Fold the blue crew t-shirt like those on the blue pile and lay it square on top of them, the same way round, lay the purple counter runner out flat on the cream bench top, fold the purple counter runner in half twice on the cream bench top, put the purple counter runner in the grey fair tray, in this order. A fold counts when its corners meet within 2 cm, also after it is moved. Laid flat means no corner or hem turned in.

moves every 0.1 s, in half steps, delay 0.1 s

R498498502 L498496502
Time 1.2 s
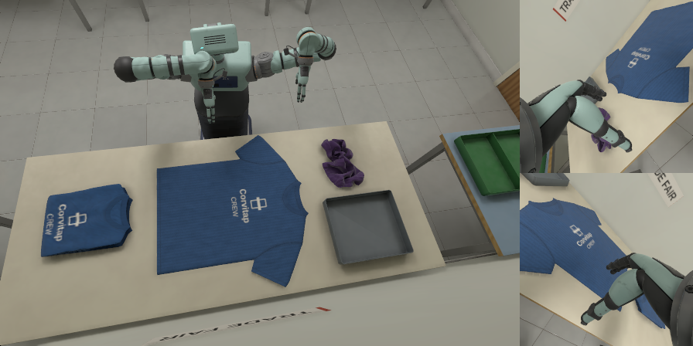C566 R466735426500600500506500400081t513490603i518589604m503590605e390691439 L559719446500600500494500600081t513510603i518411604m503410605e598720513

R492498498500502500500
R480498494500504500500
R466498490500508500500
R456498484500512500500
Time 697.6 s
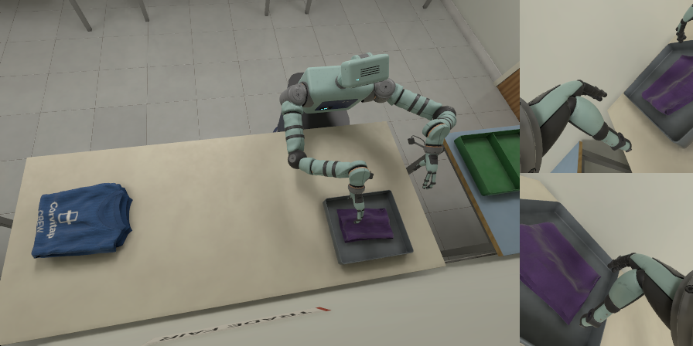C566 R623771325501600492515492402081t513489602i518592602m504593602e564766387 L689742355501596473495527596081t512510603i518413605m503411605e737738436

R498538476508500500500
R498538476508500500500
R500536476508500500500
R500532478506500500500
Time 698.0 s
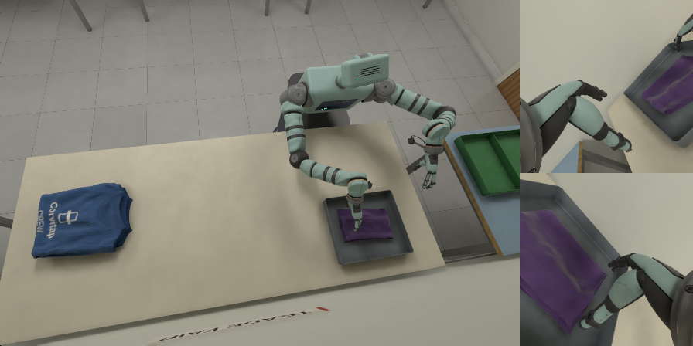C566 R623779320500600498516498401081t513485601i518595601m504595603e566766387 L689742355501596473495527596081t512510603i518413605m503411605e737738436

R498528480504500502500
R498522486504500500500 L498496502
R498514492504500500500
R498508498
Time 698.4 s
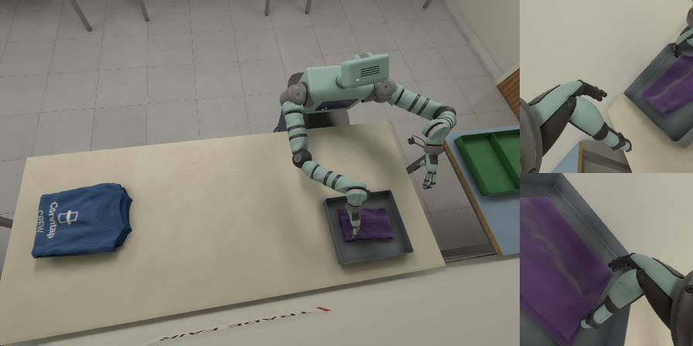C566 R623786315499600503516503401081t513484600i518595601m504595602e569764387 L689742355501596473495527596081t512510603i518413605m503411605e737738436

R498506502502500500500
R498510502
R498512502504500500500
R496512502
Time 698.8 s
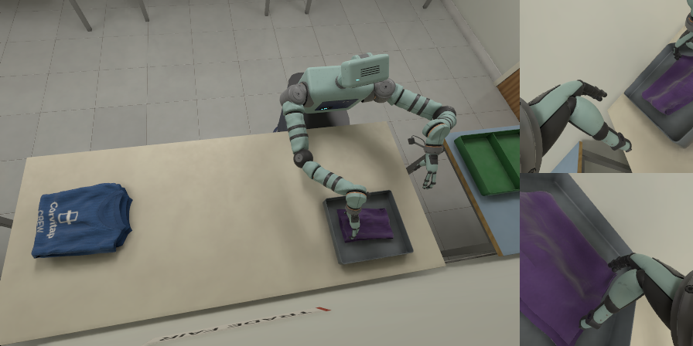C566 R623789314499600505516505401081t513484600i518595601m504595602e570764388 L689742355501596473495528596081t512510603i518413605m503411605e737738436

R498510502504500500500
R498512502504500500500
R498512502504500500500
R498510502
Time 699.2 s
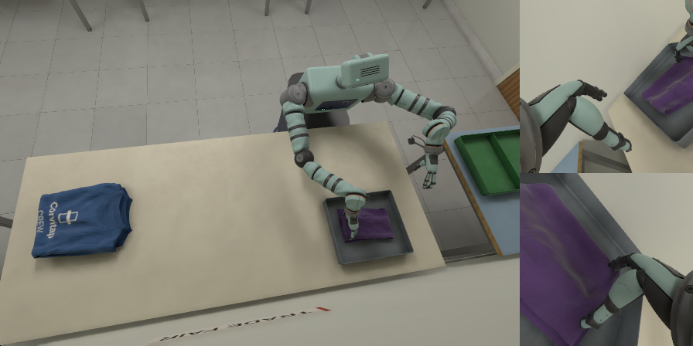C566 R623793314499600508516509402081t513484600i518595601m504595602e571764388 L689742355501596473495527596081t512510603i518413605m503411605e737738436

R498506504502500500500
hold
hold
hold
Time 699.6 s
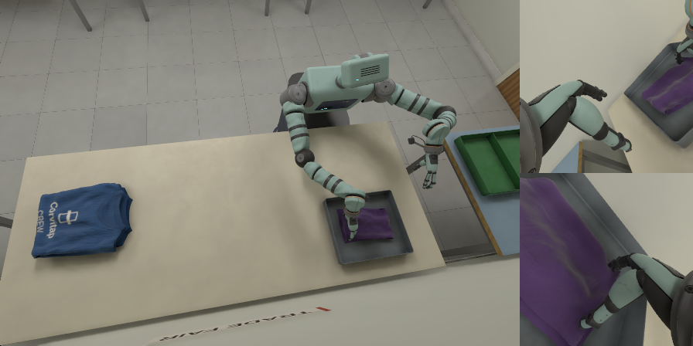C566 R623794314498600509516509402081t513484600i518595601m503596602e572765388 L689741355501596472495528596081t512510603i518413605m503411605e737738436

hold
hold
Rm500499500
hold
hold
hold
Rm500499501
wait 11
Rm500498501
hold
hold
hold
hold
hold
hold
hold
Rm501498501
hold
hold
hold
hold
Rm500498501
hold
hold
hold
hold
hold
hold
R498500502
Rm500498500
R498500500
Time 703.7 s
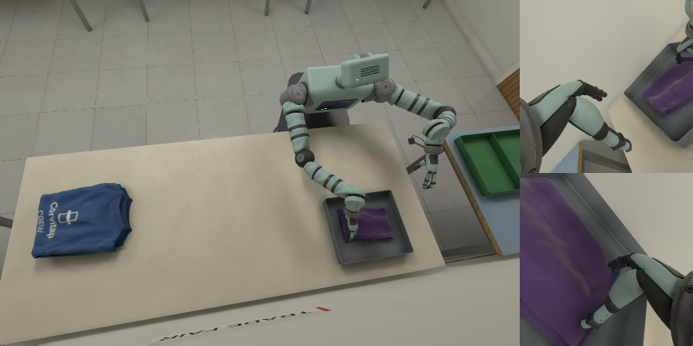C566 R623794314498600509516509402081t513484600i518595601m503595603e572764388 L689741355501596472495528596081t512510603i518413605m503411605e737738436

Rm500499500
R498500500502500500500
R498500498
R498500498m500502501
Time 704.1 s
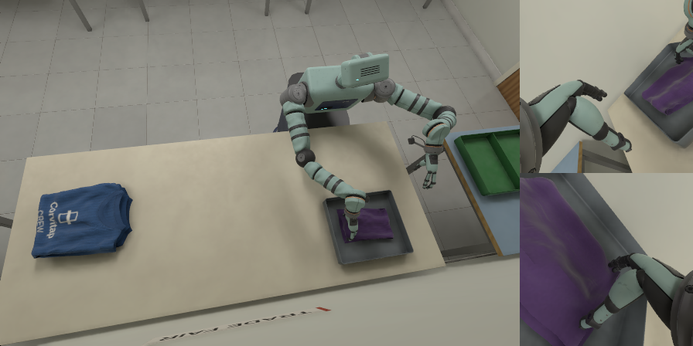C566 R623794313498600509515510402081t513484600i518595601m503593602e573763388 L689741355501596472495528596081t512510603i518413605m503411605e737738436

R500500500m500503500
R500500500
R498500498m501504500
R498500498m501504500
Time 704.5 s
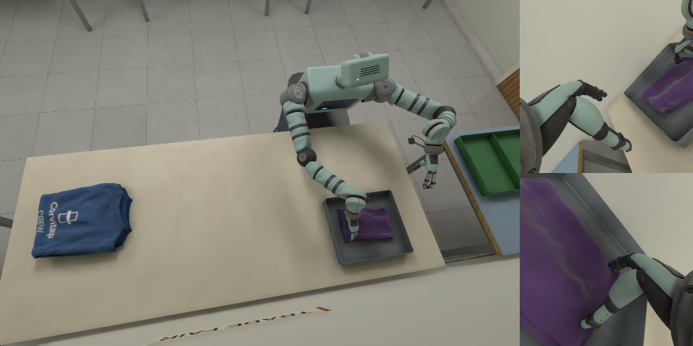C566 R624794312498600509515510402081t513484600i518595601m503593603e574762388 L689741355501596472495528596081t512510603i518413605m503411605e737738436

R498500500m501504499
R498500500
hold
hold
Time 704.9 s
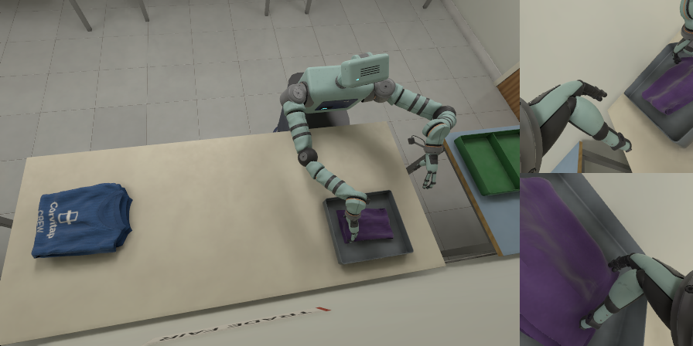C566 R624794311498600510515510402081t513484600i518595601m504595602e575761388 L689742355501596472495528596081t512510603i518413605m503411605e737738436

hold
Rm500502500
R498498504
Rm499502500
hold
Rm499501500
Rm500500499
hold
Rm500499500
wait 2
Rm500499501
hold
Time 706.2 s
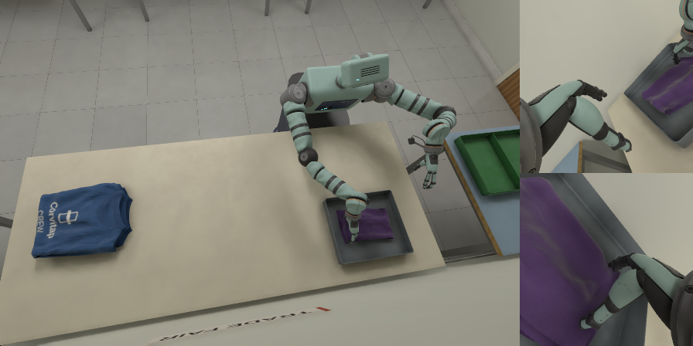C566 R624794311498600510515510402081t513484600i518595601m503595602e575761388 L689742355501596473495527596081t512510603i518413605m503411605e737738436

hold
Rm500498501
hold
hold
hold
Rm500498501
hold
Rm500497501
hold
hold
hold
hold
hold
Rm500497500
Rm500496500
hold
hold
hold
hold
Rm500498501
hold
hold
hold
hold
hold
Rm500498502
hold
hold
hold
Rm500498500
hold
Rm500499500
hold
hold
hold
hold
hold
Rm500499500
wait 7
R498496504498500500500
R498494504496500500500
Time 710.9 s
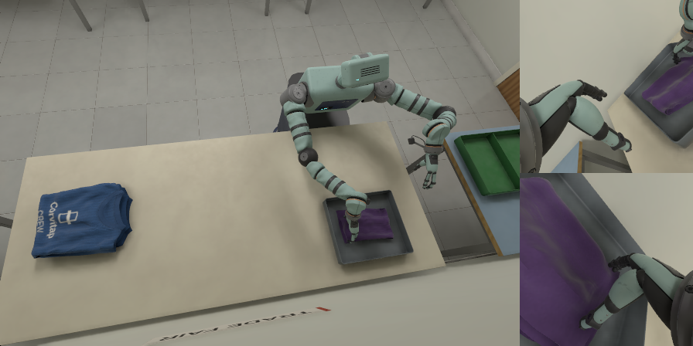C566 R624794311498600510515510402081t513484600i518595601m503595602e575761388 L689742355501596472495528596081t512510603i518413605m503411605e737738436

R496492506494500498500
R496488506490500498500m500501500
R496488504490500498500m500501500
R498488504490500498500
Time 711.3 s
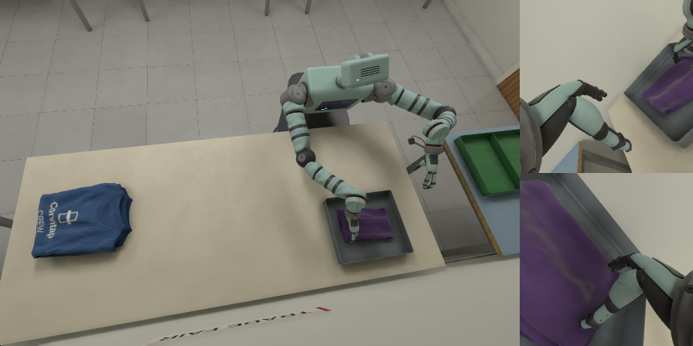C566 R624793311499600503516504401081t513484600i518595601m503595602e572764388 L689742355501596473495527596081t512510603i518413605m503411605e737738436

R498488506488500498500
R498488506488500498500
R496488504490500498500
R496490504490500498500
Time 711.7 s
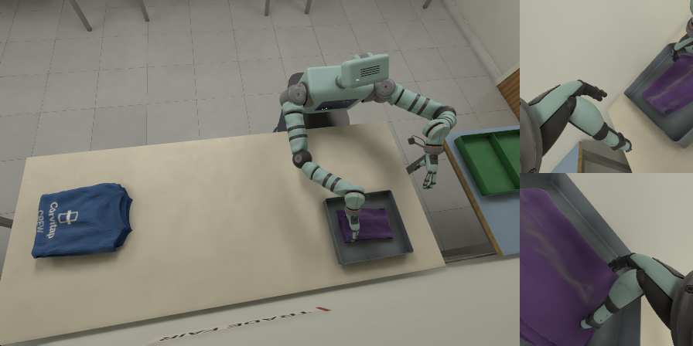C566 R624791312500600495516495401081t513484600i518595601m503595602e568767388 L689742355501596473495527596081t512510603i518413605m503411605e737738436

R498490504492500498500
R498492504494500500500
R496494506496504500500
R492496508496508500500
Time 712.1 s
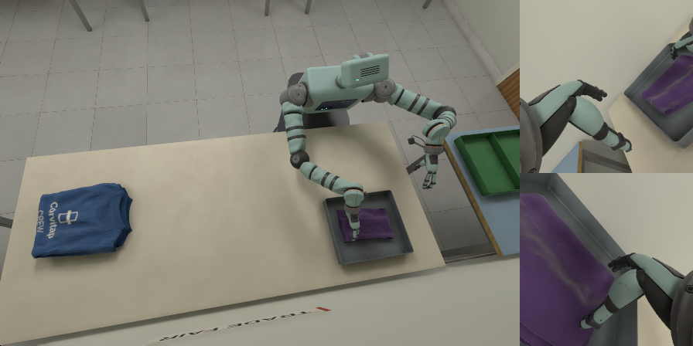C566 R624789312501599489515489402081t513484600i518595601m503595602e566769388 L689742355501596473495527596081t512510603i518413605m503411605e737738436

R490496512494512498500
R488496514492514498500e488510500
R486496512492514500500
R488498512494512500500
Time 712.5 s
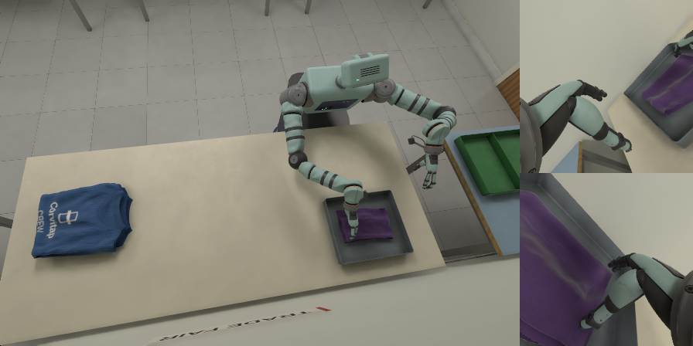C566 R622789314501599484506484401081t513484600i518595601m503595602e564772389 L689742355501596473495527596081t512510603i518413605m503411605e737738436

R490496512496510500500
R492496510496510500500
hold
hold
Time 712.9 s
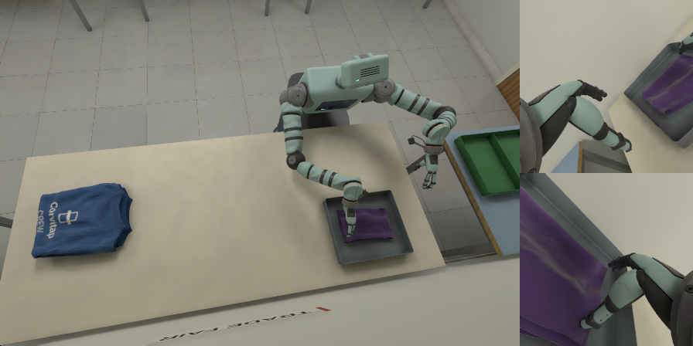C566 R620789315499598481498481402081t513484600i518595601m503595602e563774389 L689741355501596473495528596081t512510603i518413605m503411605e737738436

hold
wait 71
R496500504498502500500
R496504504498504500500
R496504504496504500500
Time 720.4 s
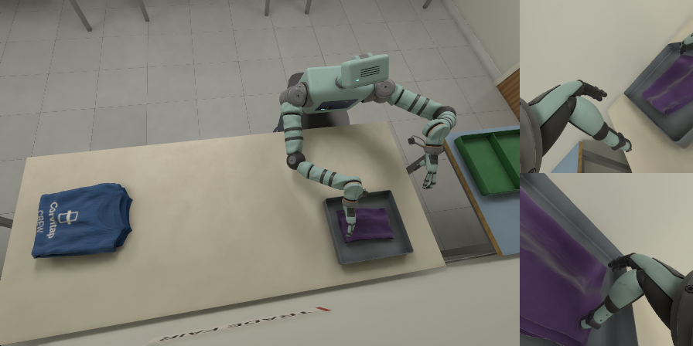C566 R620790315499598480497480402081t513484600i518595601m503595602e563774390 L689742355501596473495527596081t512510603i518413605m503411605e737738436

R496504504496504500500
R496506504496506500500
R496506504496506500500
R496504504496504500500
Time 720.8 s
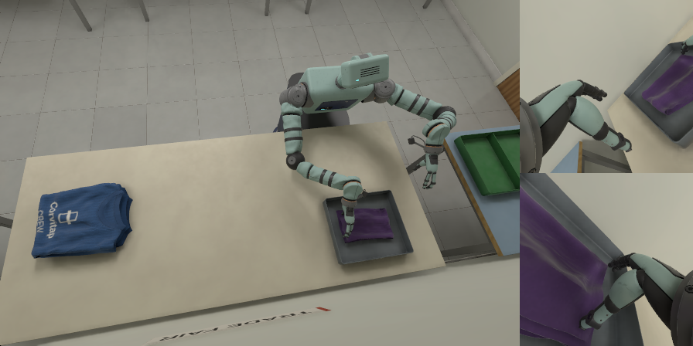C566 R619791315498597478494478403081t513484600i518595601m503595602e563776390 L689742355501596473495527596081t512510603i518413605m503411605e737738436

R496504502498504500500
R498502502498502500500
hold
hold
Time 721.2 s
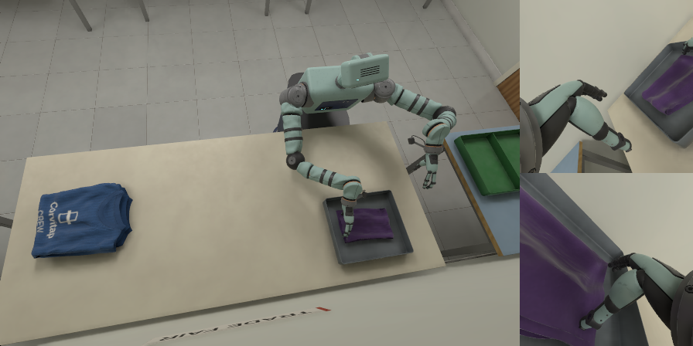C566 R619792316498597476491476403081t513484600i518595601m503595602e563777391 L689741356501596472495528596081t512510603i518413605m503411605e737738436

R498500504t500499500
R498500506500502500500
R498500506
R498500506498502500500t501498499
